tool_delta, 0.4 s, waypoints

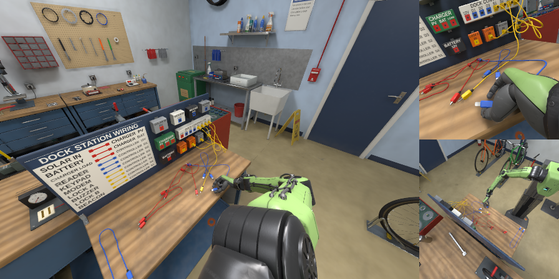R 33 728 512, -73 65 -22, -26 4 96, 14, tips 15 26 124, 16 67 125, 6 44 73, -10 40 66. Base. Head -60 36. Camera 741, 0 58 81, 100 0 0

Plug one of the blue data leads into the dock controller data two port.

R499500500500499497494t501507499i500496500m500500500r500500500 B500500500
